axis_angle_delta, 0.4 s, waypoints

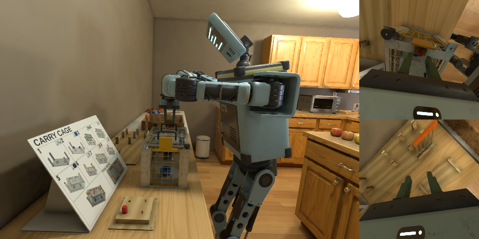R 435 -363 1121, 42 -29 -86, -58 -81 -1, 40. L 394 -100 1063, 0 0 -100, -100 8 0, 34. Base. Camera 455 997 1270, -11 -98 -17, -99 10 5

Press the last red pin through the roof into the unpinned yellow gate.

right position: 0.0 0.1 0.0
left position: 2.3 7.4 2.9; rotation: 1.00 -0.04 0.00 0.9
base: 0.0 -0.1 0.0
